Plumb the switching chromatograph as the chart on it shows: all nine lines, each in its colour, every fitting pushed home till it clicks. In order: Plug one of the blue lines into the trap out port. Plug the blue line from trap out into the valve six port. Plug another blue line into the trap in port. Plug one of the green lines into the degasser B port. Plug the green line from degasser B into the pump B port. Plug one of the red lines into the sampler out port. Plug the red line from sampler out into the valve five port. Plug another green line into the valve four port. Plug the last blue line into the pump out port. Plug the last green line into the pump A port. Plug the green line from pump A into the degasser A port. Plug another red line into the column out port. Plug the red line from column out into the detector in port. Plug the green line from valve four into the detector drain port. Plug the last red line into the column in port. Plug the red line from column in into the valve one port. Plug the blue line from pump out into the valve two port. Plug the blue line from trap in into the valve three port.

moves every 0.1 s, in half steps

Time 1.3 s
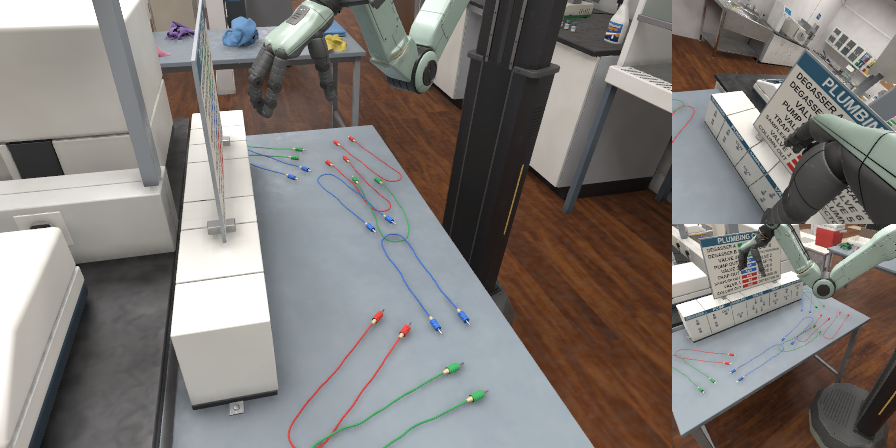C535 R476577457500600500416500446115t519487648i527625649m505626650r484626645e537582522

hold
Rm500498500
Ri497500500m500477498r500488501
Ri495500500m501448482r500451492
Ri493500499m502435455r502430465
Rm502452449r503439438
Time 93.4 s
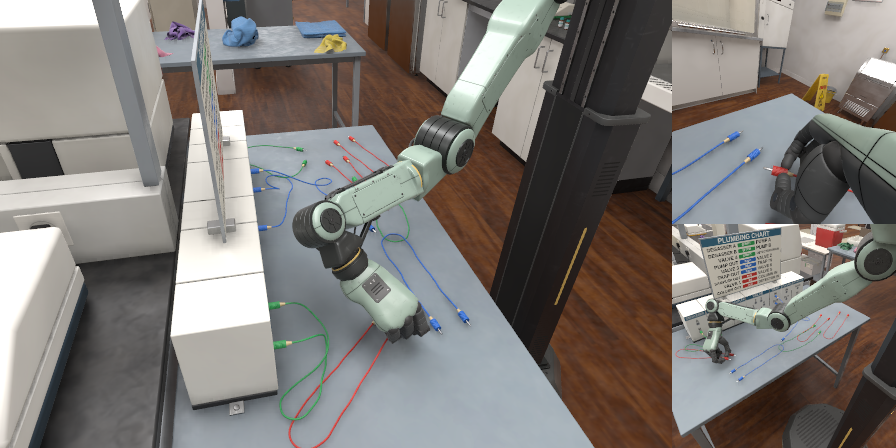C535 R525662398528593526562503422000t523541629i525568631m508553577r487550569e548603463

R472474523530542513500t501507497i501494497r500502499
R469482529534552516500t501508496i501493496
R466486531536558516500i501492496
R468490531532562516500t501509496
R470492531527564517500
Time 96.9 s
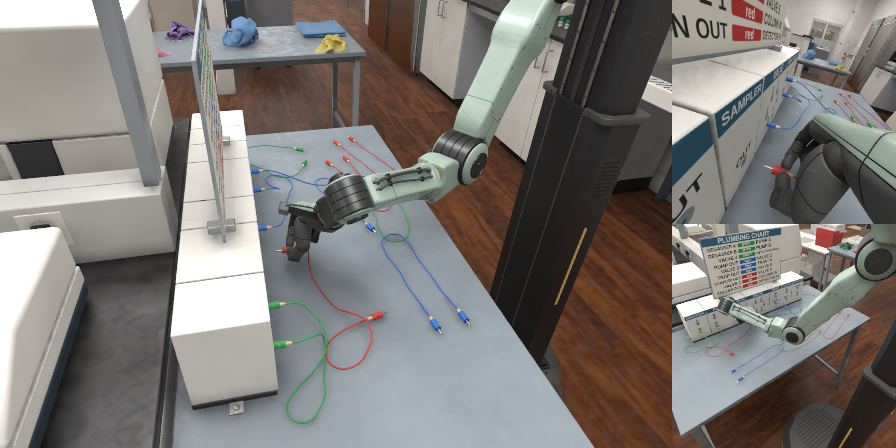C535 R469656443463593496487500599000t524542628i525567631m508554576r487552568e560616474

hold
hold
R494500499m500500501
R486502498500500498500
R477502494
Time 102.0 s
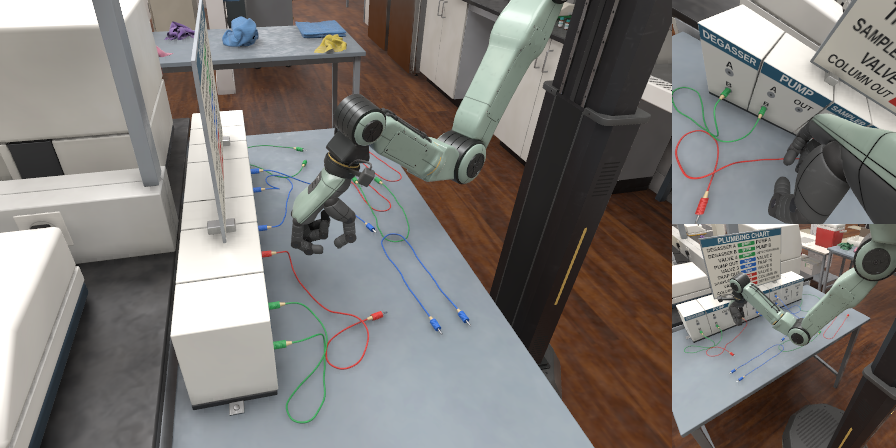C535 R491641426530595499405530490010t522536628i524577631m508553589r487548579e561619481

R523504472502428490500
R522506469501428492500
R518506467501426492500
R514508464499426492500
R511510461497428491500
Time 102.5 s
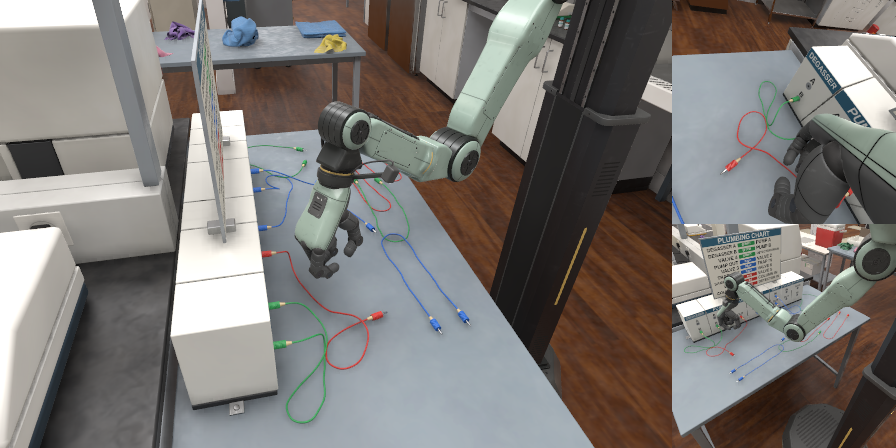C535 R496643418530593522436537432010t522536628i524577631m508553589r487548579e557616478

R511512461495428491500
R509512461494428489500
R509514459490428488500
R507516461488430486500
R509518463485430483500
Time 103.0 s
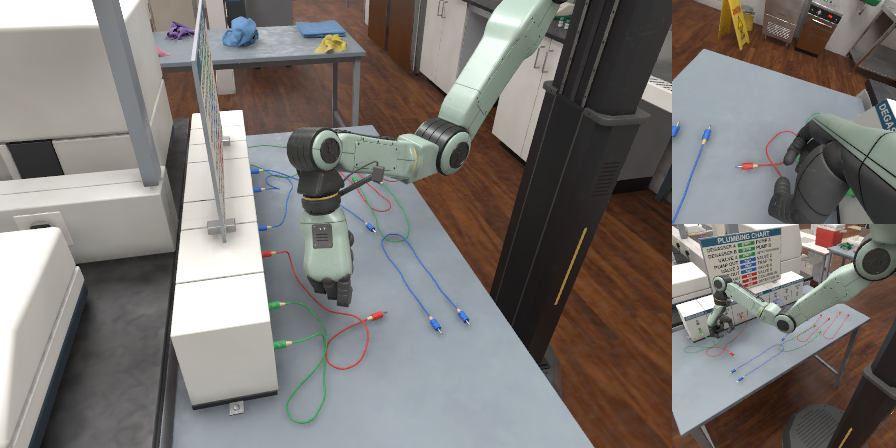C535 R499647407520592533499534406010t522536628i524577631m508553589r487548579e548607470

R510516467483436483500
R513518472481442482500
R516518476479446480500
R519520483477452480500
R518524489479460480500
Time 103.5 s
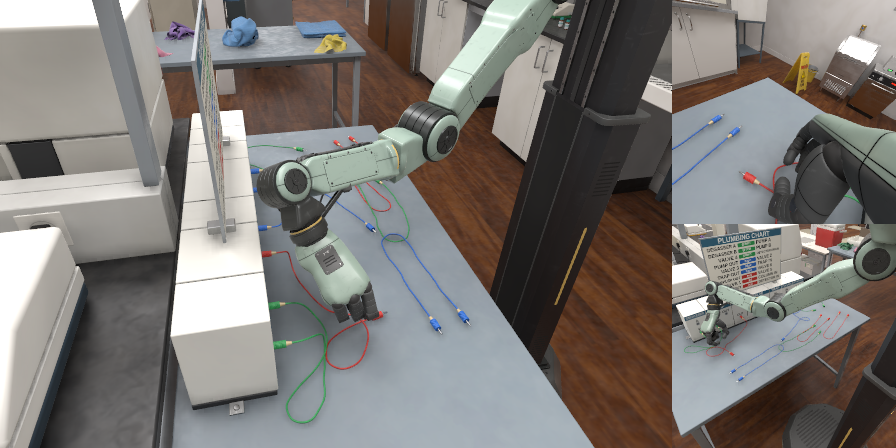C535 R502651401520594527548515414010t522536628i524577631m508553589r487548579e539596463

R516534493482470485500
R513540494486480489500
R509536497493490495500
R502524500
hold
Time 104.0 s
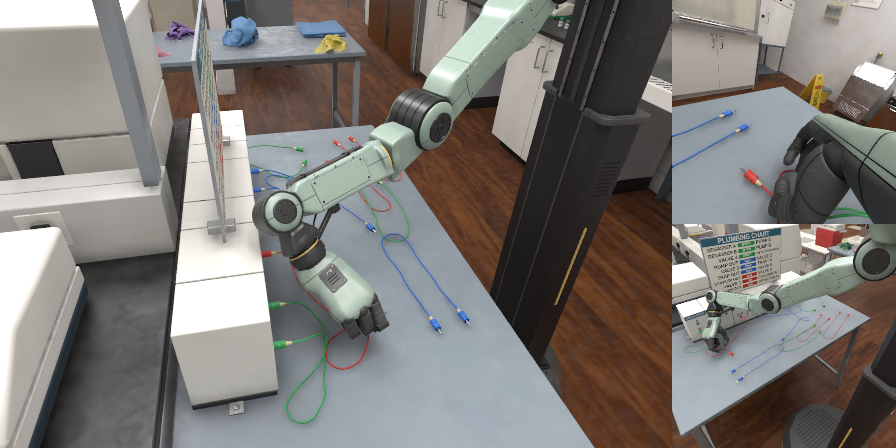C535 R505661399524595522563502422010t522536628i524577631m508553589r487548579e534588460

R500502502500500500500
R500500500
hold
hold
hold
R502500502500502500500
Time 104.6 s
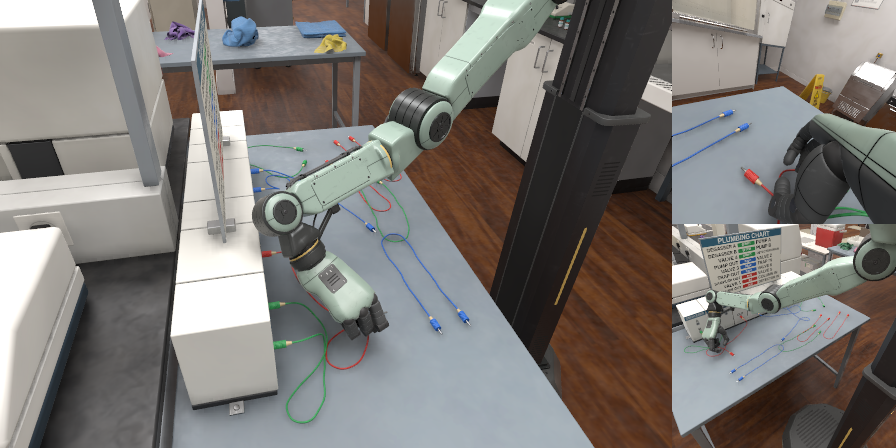C535 R505661399524595522563502422010t522536628i524577631m508553589r487548579e534587460

R503502507500512498500
R506504513500522498500
R511506518499532496500
R512506522499538496500
R514506525501538496500
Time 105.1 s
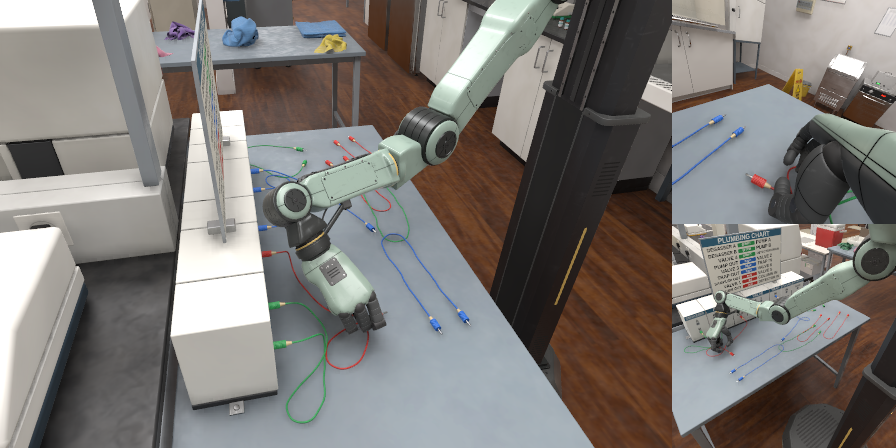C535 R507662402530594516547500412010t522536628i524577631m508553589r487548579e542602470

R516514523501540494500
R518524523501540494500
R517534517501526496500
R511538508500510498500
R506530503
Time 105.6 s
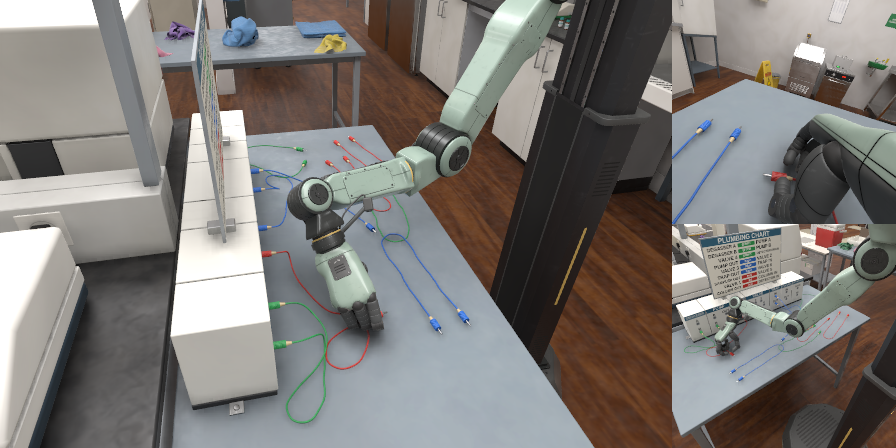C535 R512667407537593507518500402010t522536628i524577631m508553589r487548579e552614480

R502520500i500499500
R500510500t500504500i500495500
R500506500
Ri501495500
Ri501495500
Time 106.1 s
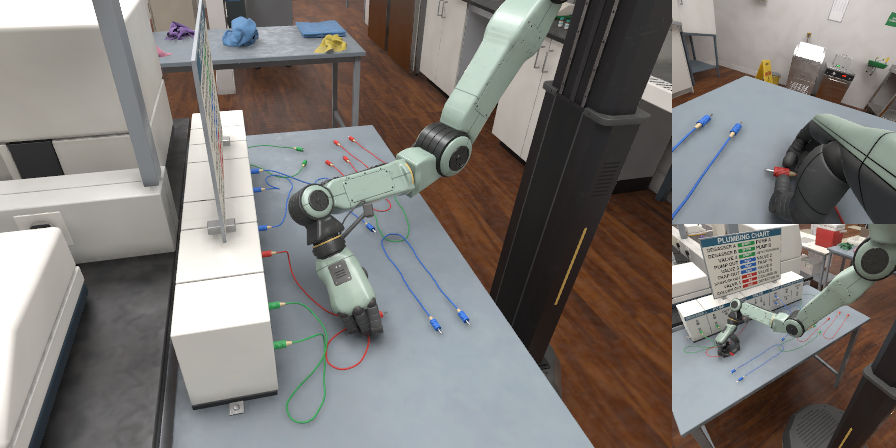C535 R512671407537593507518500402004t523539628i524572630m508553589r487548579e552614480

R500504500i501495500
Rt499501501i500495500
Rt500498501i499500500
Rt500501500i500498499m500500499
Rt500505498i501495497m500500496r500500497
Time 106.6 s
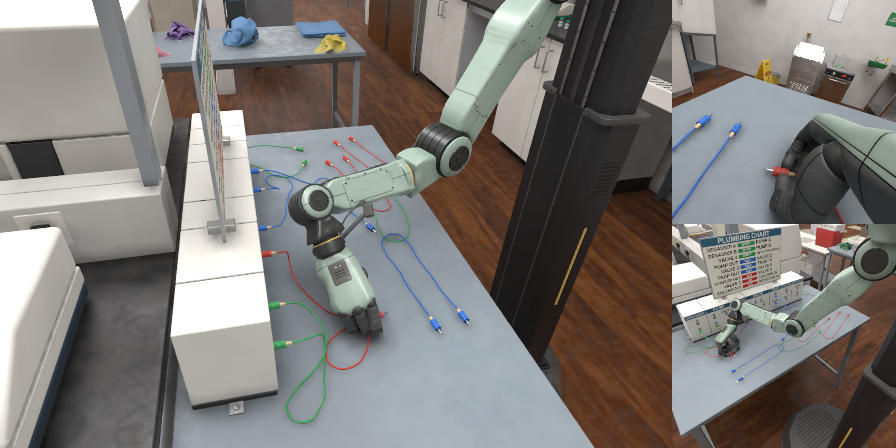C535 R512671407537593507518500402002t523540628i524569630m508553589r487548579e552614480

Rt500506498i501493497r500500496
Rt500506498m500500496
Rt500506498m500500496r500500497
R502500500t500509497i501492496m500500496r500500497
R502496500m500500496r500500497
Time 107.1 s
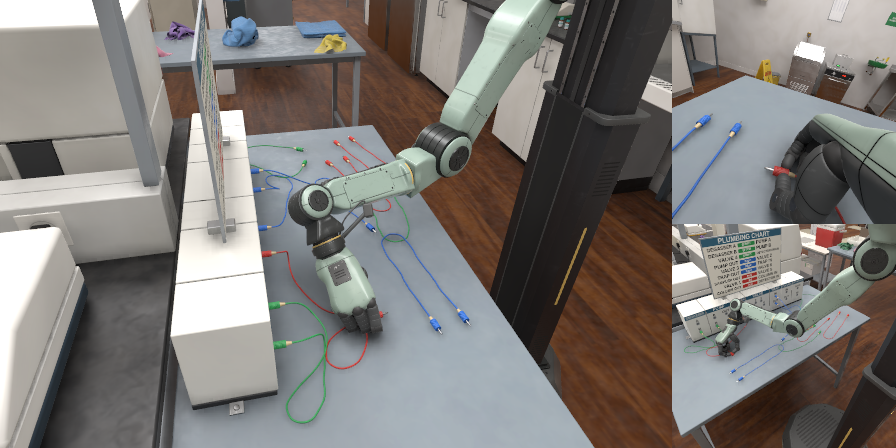C535 R512671407537593507518500402000t523541628i525567630m508553583r487548575e552614480

R500486500t500507497i501493497m500500496r500501497
R500472500t500505499i501495499r500501497
R497458504502504500500t500504499i501496499m500500497r500501497
R494448509504510499500m500501497r500501497
R484452524513526496500t501505497i501495497
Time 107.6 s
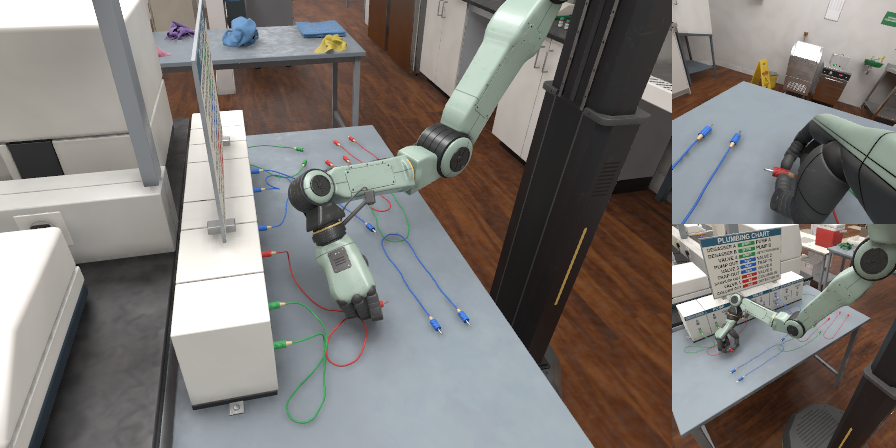C535 R512662408537593507514501401000t522541629i525567631m508553577r487550569e553615481

R475468540521542496500t501507497i501494497r500501498
R468482553525554494500i501493496r500502499
R465488559528562493500t501508496i501492496
R467490559526566492500t501509496
R469492560522566492500t501510495i502491495
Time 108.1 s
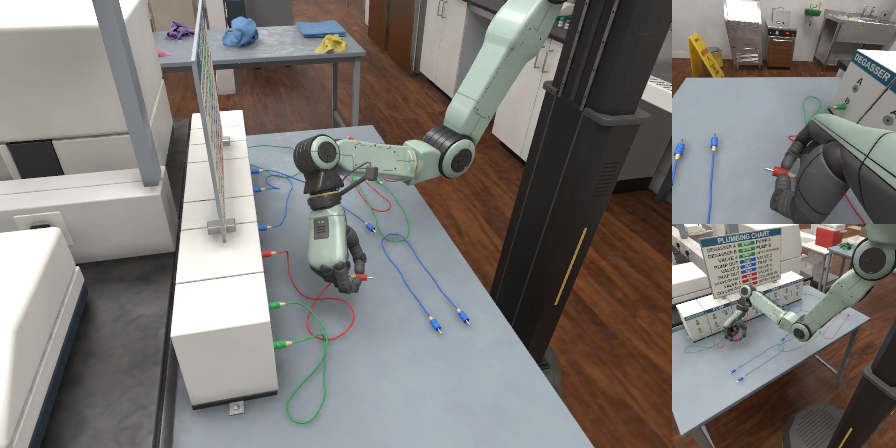C535 R504656422546589505464524410000t522541629i525566630m508554576r487552568e557620489

R469494560520566491500
R469494560519568493500t501511495
R470494558517568493500
R472496558514568492500
R470496558513568494500
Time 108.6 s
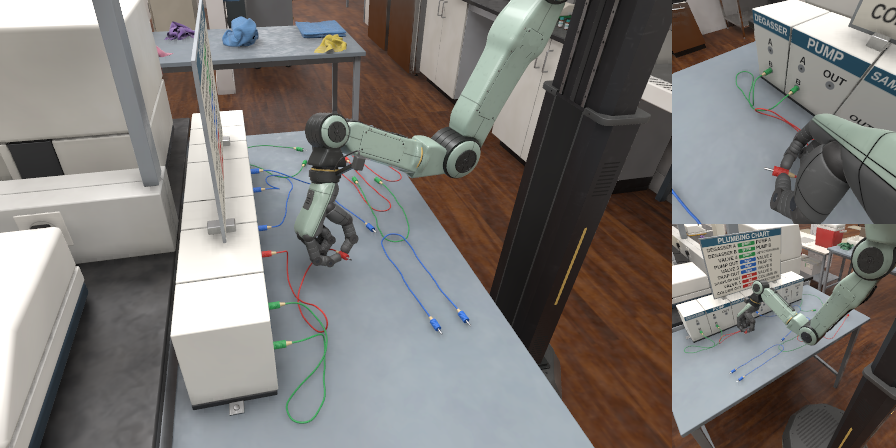C535 R495654438551585486421540454000t522541629i526566630m508554576r487552568e563624496

R472496558511570494500
R472496556509570493500
R472498556509570495500
R470498556507570497500
R470500556507570497500
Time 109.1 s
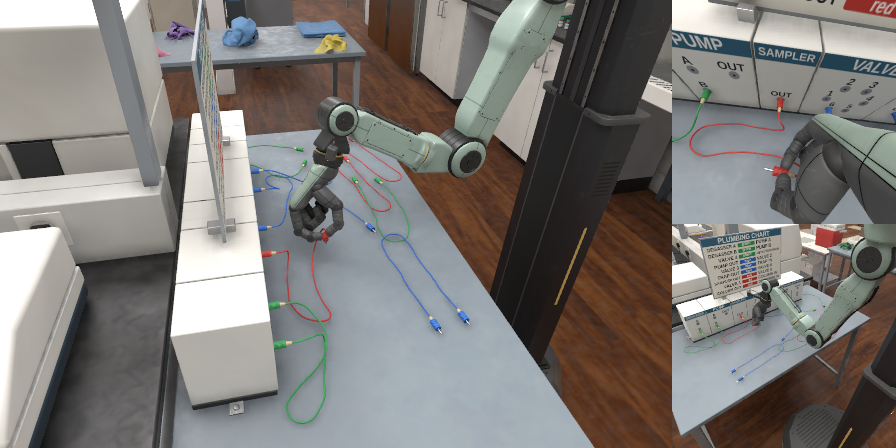C535 R487653452537585462412546516000t522541629i526566630m508554576r487552568e568626500

R468500555505570497500
R468500553504570499500
R468502553504570501500
R468502553504570503500
R470502556505570505500
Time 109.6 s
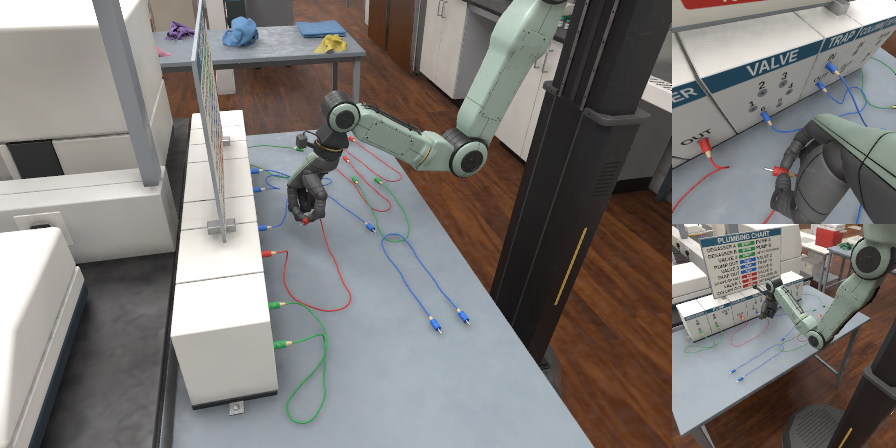C535 R478653465510585449438546564000t522541629i526566630m508554576r487552568e569627502

R470502556505570505500
R469506551503566507500
R468512545503560507500
R464520530503542505500
R459528511504522503500
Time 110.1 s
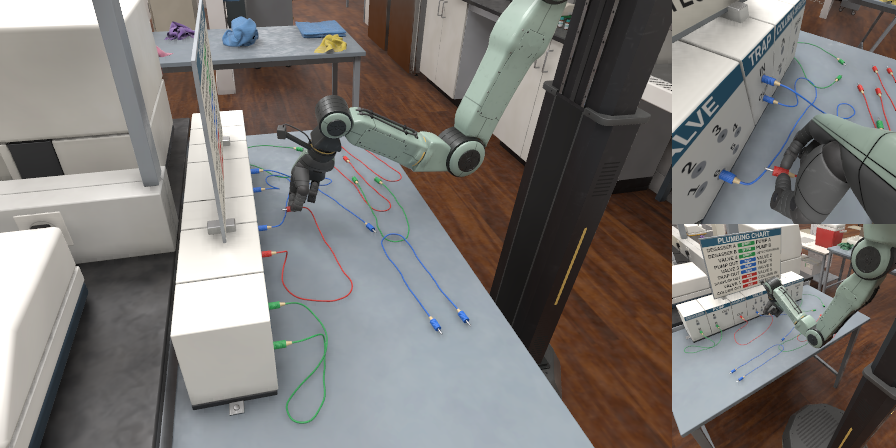C535 R467655480474586456485542590000t522541629i526566630m508554576r487552568e567626502

R465530500502510502500t501509496i501492496
R478520496t501510495i501491495
R490510498
Ri501491496m500500499
R500500500t501507497i501494498
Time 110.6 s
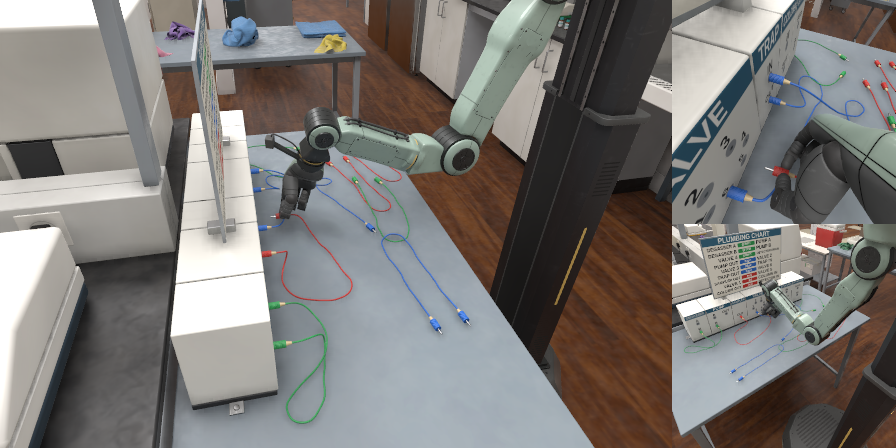C535 R461660480471586458489541591000t522541629i525566630m508554576r487552568e564625501

Rt500505498i501496499
hold
hold
R494500497i501495497
R487498496502504498500
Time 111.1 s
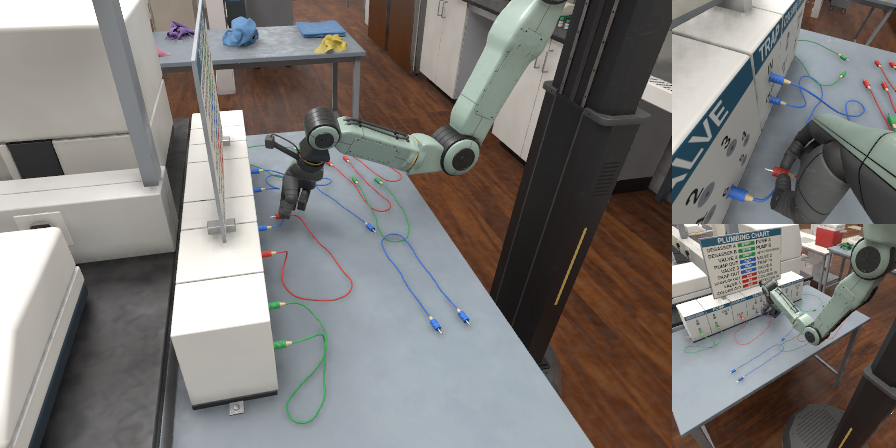C535 R461660480471586458489541591000t522541629i525567631m508554575r487552568e563624501

R475498494502506498500
R467498492500506498500
R473500493500506498500
R480498497
R486498498
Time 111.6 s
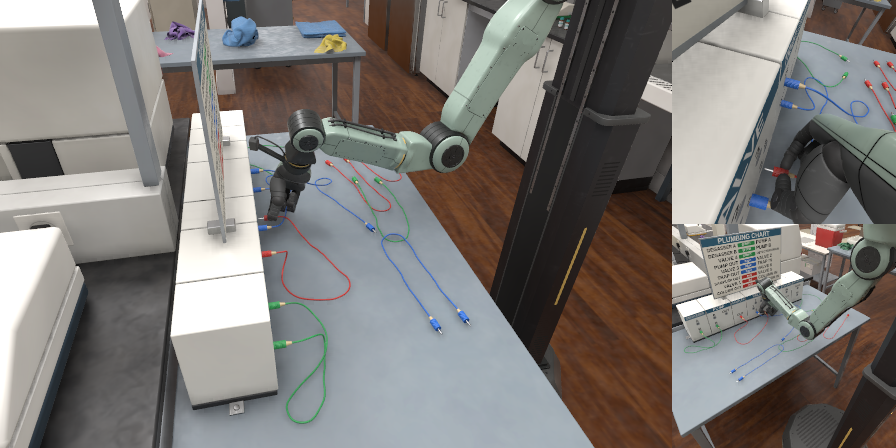C535 R454660478471587460494540591000t522541629i525567631m508554575r487552568e556621498

R488498498
R492500499
R492500497t502506497i501494497m500500501
Rt503507497
Rt502506497
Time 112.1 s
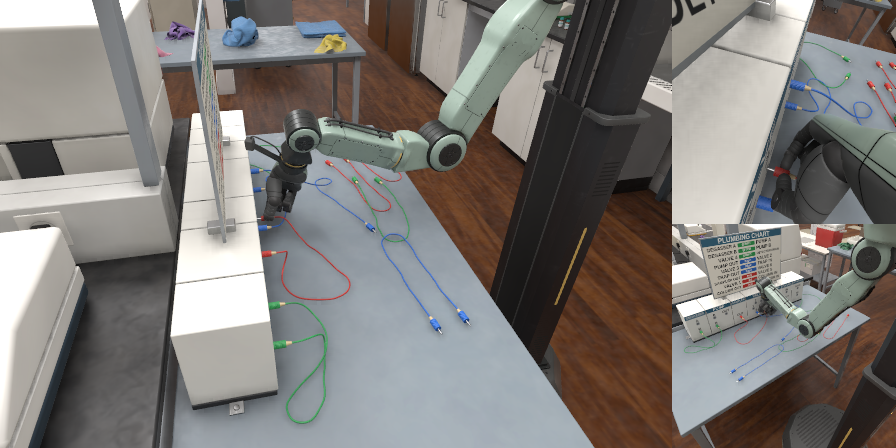C535 R452660478471587460494540591000t522541629i525567631m508554576r487552568e554620497

Rt502507497
Ri501493496
Rt502510496i501490495
R498500502500496500500
R498498502500492500500t502513494i502488493
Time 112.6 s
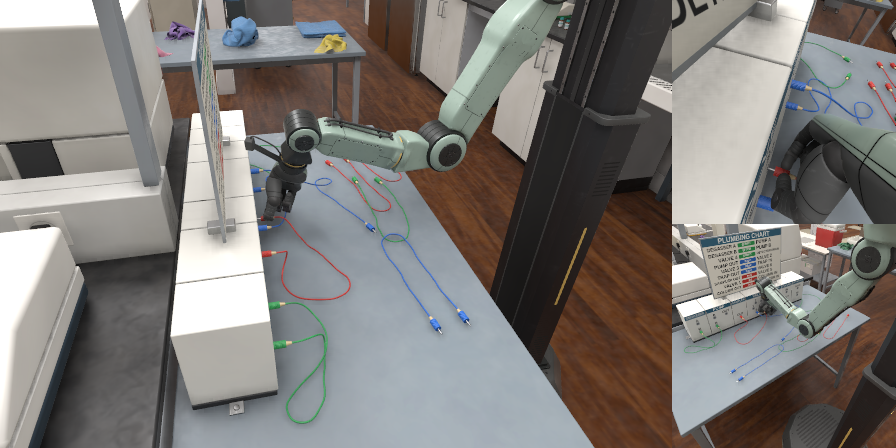C535 R452660478471587460493540591000t522541629i525566631m508554576r487552568e554620498

R494498499t503516492i503485491
R489500496t503518491i504483490
R483500495t503520489i504481487
R479498492t504522488i505479486
R479498494t504522487i505478485
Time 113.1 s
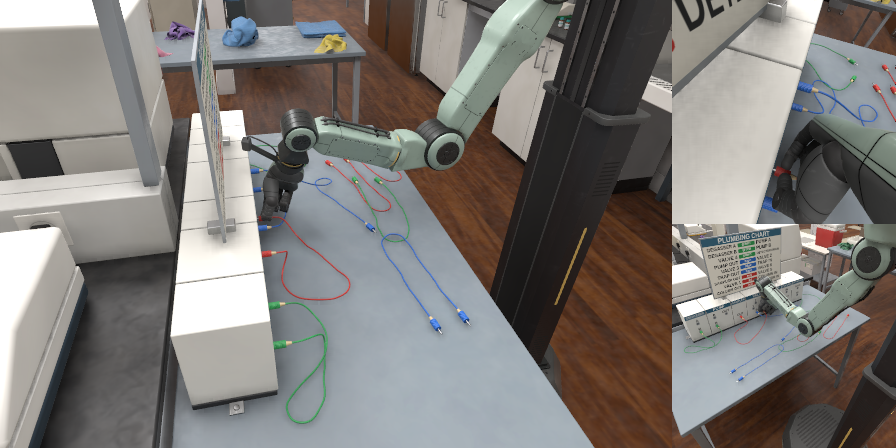C535 R450660477472587459491540591000t520543628i525567631m508554576r487552568e553619497

R477498494
R479498494i505478484
hold
hold
R492498497t505516492i504483489
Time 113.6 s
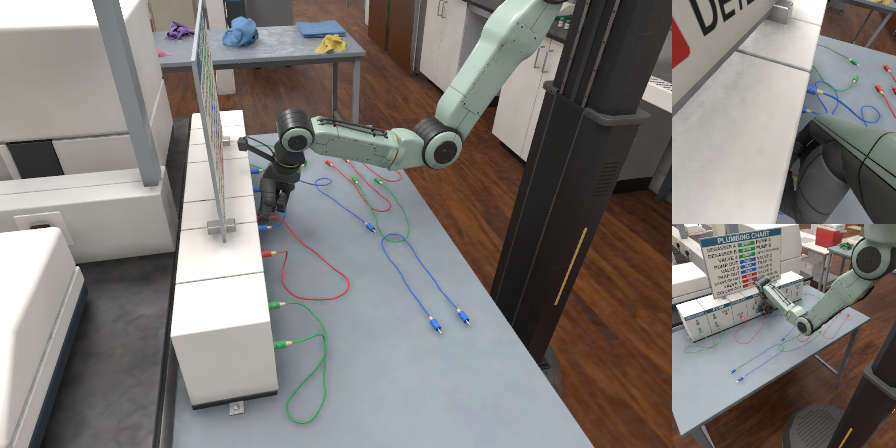C535 R449660477472587459491540591000t519543628i524567632m508554576r487552568e551618497

R496498497t502506498i501494497
R500498498t500499500i500500501
R507500497500500502500i500501500
R514504498499498508500t500499500
R522506502497494516500t500498500i500501499
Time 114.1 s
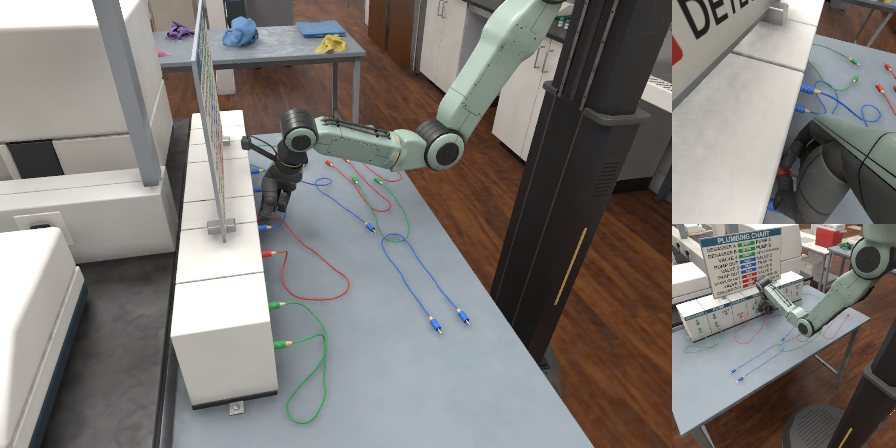C535 R450660477469586458489540591000t519542628i524569632m508554576r487552568e554620498

R528508503497494520500t500496500i500502499
R526508504497496518500t501493501i499507499m500499504r500498503
R514504502498498512500t502496500i499507498m500499508r500499506
Rt502499500i499504499m500498509r500499506
R500502500t502502500m500500507r500499507
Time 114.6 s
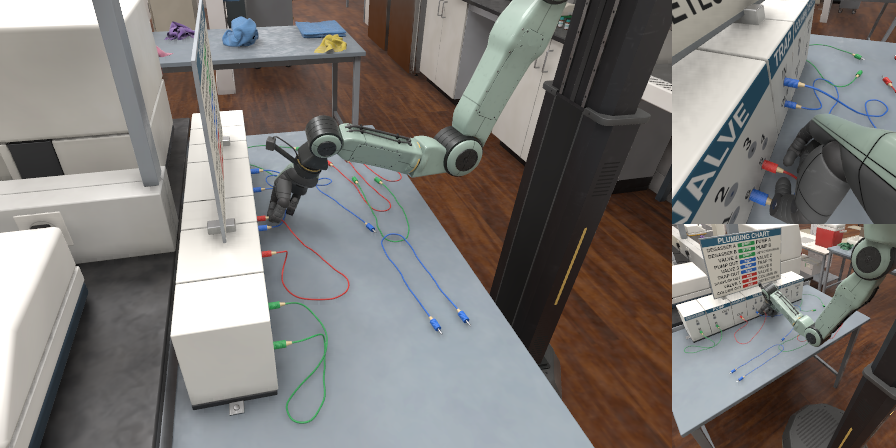C535 R454661477461580455481540590008t521536628i524576630m508552583r487551573e565625501

Ri500499500m500500505r500499506
R502498500m500501504r500498505
R505492505
R509482508t500499500i500501500
R520466514
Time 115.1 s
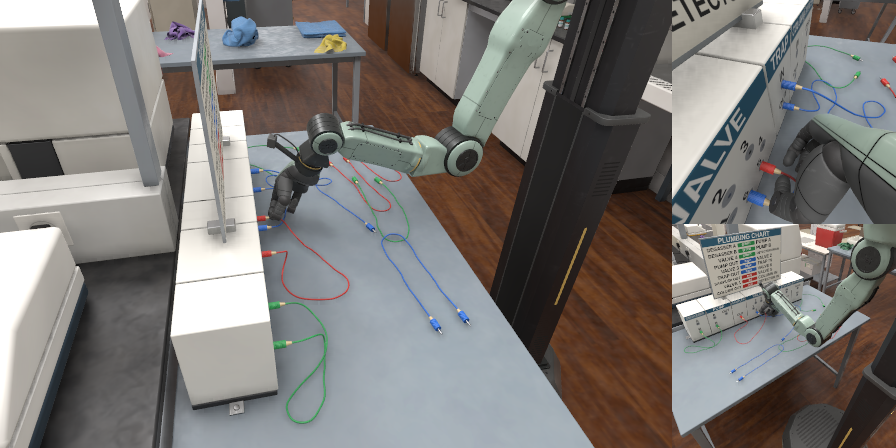C535 R455659478461580455481540590007t522538629i524575630m508553589r487548579e566625501

R529452517
R528456513t500499500
R519470507
R510486502
R502496500
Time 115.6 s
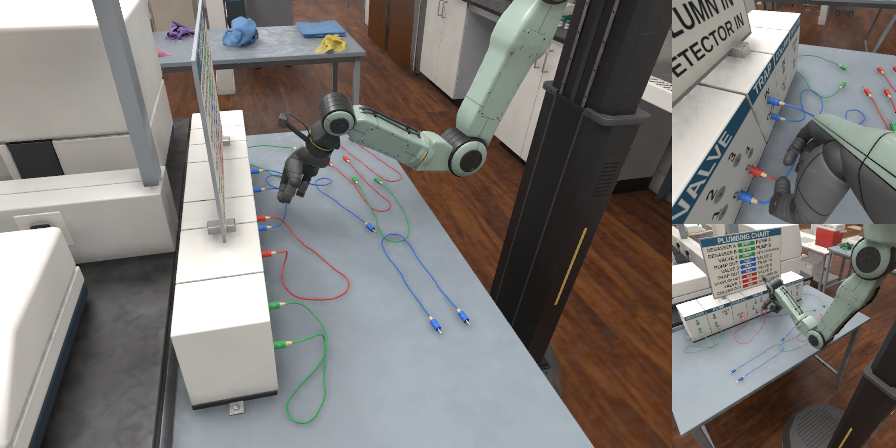C535 R461650481460580455481540590009t522537629i524576630m508553589r487548579e569627502

hold
hold
hold
R500492500e500492500
R500480500e502478500
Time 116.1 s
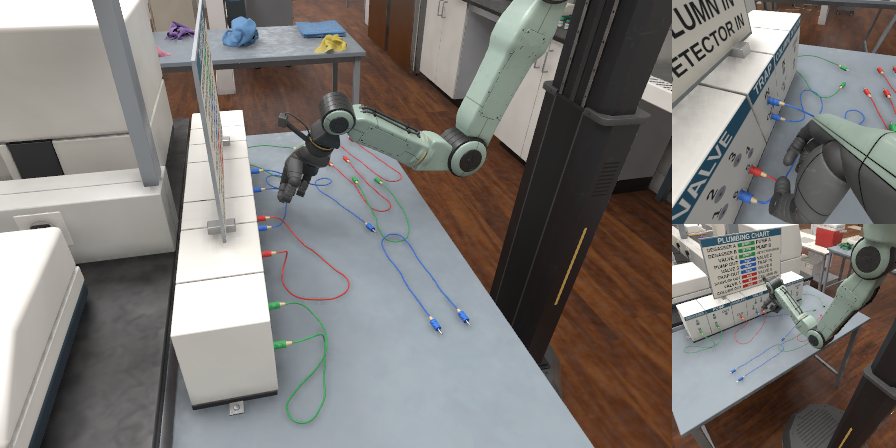C535 R461649481461580455481540590009t522537629i524576630m508553589r487548579e569626502

R500466500e502464500
R500454500e500458500
R500444500e496456499
R500450500e498458500
R500460500e500460500
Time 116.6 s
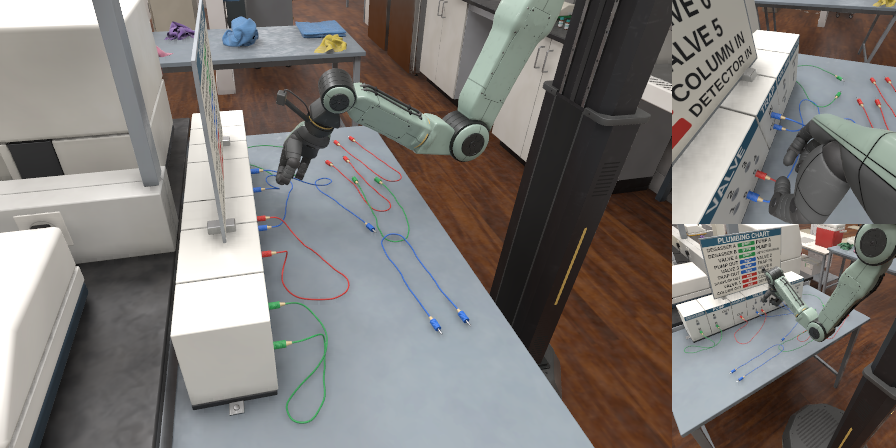C535 R461637481460580455481540589009t522537629i524576630m508553589r487548579e568615502

R500464500e500460500
R500458500e500460500
R500458500e500460500
R500460500e500460500
R500462500e502460500
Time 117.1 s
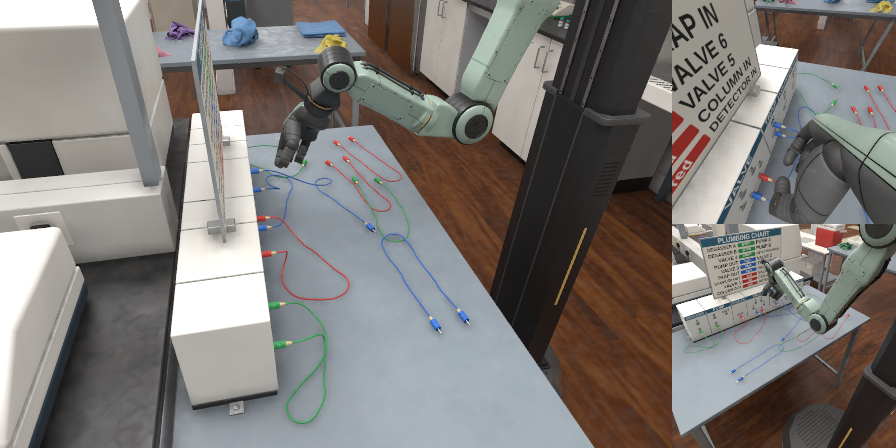C535 R461625481461580455481540590009t522537629i524576630m508553589r487548579e568604502

R500460500e502460500
R500466500e504460501
R500478500e506466501
hold
hold
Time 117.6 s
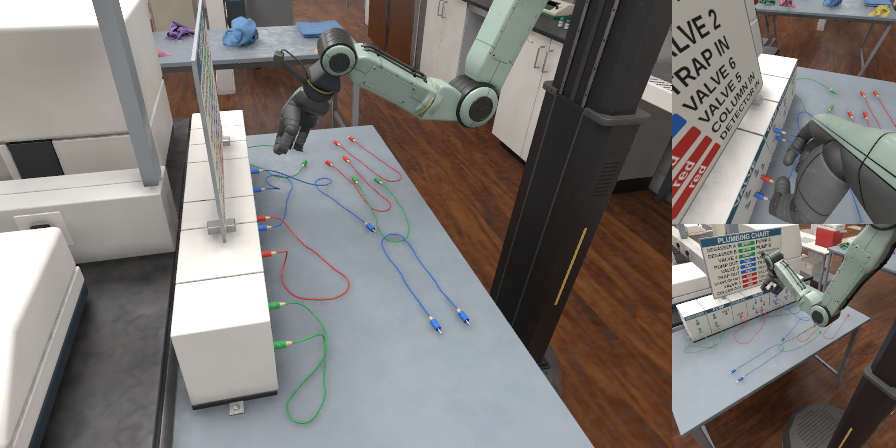C535 R461618481461580455481540590009t522537629i524576630m508553589r487548579e569595502

hold
hold
R502502514502494500500
R502508535506484499500
R504518568510472500500
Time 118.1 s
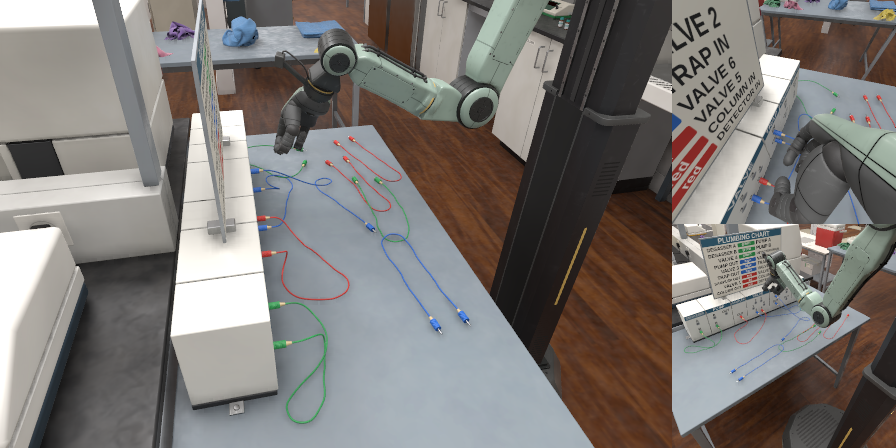C535 R461619485464582455476539589009t522537629i524576630m508553589r487548579e570595504

R508526595514464498500
R511532612518458499500
R512534616520456499500
R514536616522458500500
R515536614522460500500
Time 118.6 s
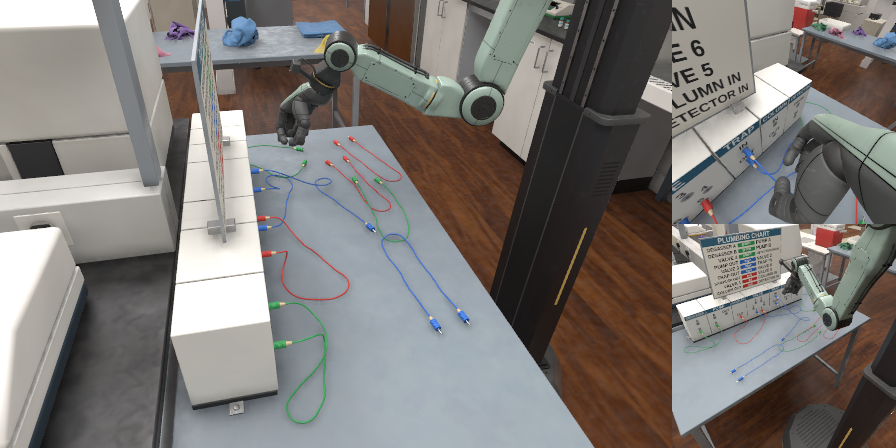C535 R464628514482589459443525579009t522537629i524576630m508553589r487548579e577598513

R513540614524460500500
R513542614526460501500
R511542612526462501500
R509542611526462501500
R509544611526464501500
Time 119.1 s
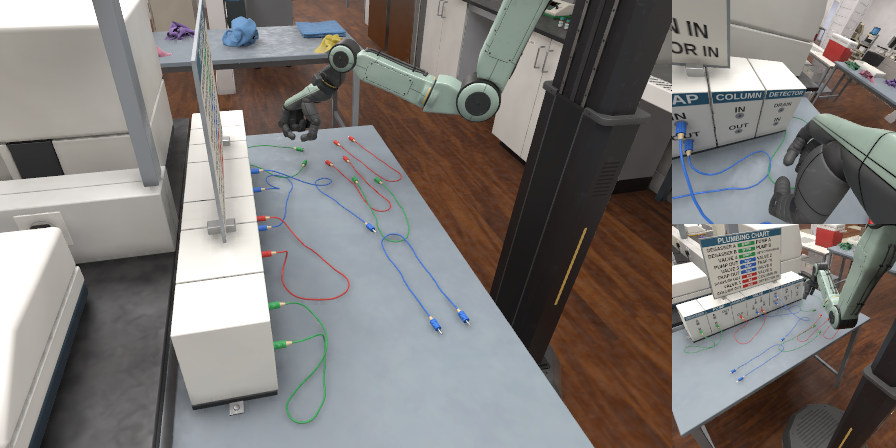C535 R468640546495597476417510555009t522537629i524576630m508553589r487548579e579598519

R509548609526464501500
R510548605526466501500
R511550597526470501500
R510554573520476500500
R506554546514486498500
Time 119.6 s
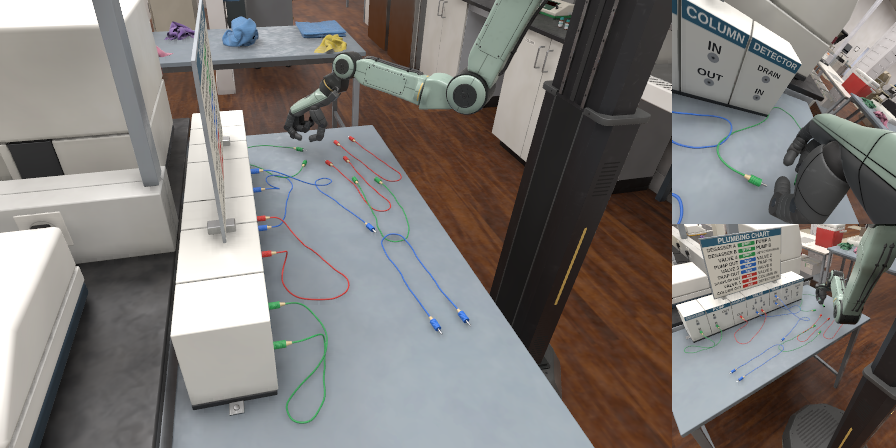C535 R471654573500600496404501529009t522537629i524576630m508553589r487548579e575596527

R502542523508494499500
R501528506
R500512498
hold
hold
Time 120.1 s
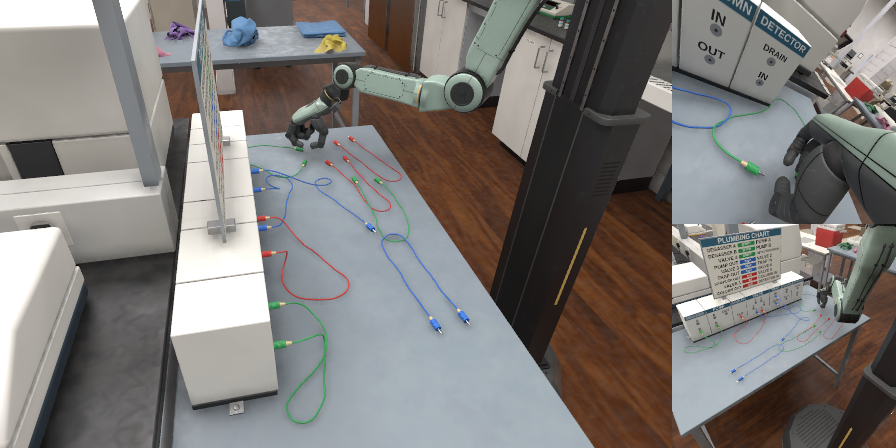C535 R472661576500600500404500526009t522537629i524576630m508553589r487548579e575596528

hold
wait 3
R498500500
hold
hold
hold
